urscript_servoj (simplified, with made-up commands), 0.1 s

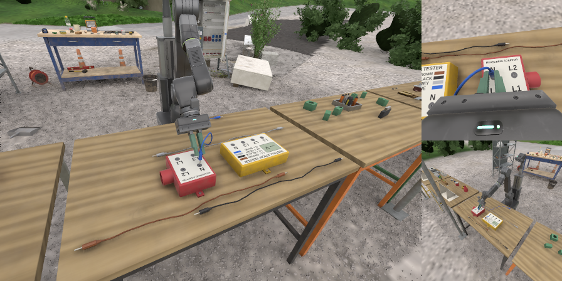R joints 8 26 92 14 21 -19, 633 -136 106, 67 0 -74, -1 -100 0, 11. Torso joints 369. Base. Camera 1109 -349 506, -73 39 -56, 43 90 6
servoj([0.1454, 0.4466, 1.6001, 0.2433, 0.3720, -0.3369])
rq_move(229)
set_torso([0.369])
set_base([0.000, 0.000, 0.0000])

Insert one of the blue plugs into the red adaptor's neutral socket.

servoj([0.1506, 0.4535, 1.5967, 0.2550, 0.3693, -0.3521])
rq_move(254)
set_base([0.000, 0.000, 0.0003])
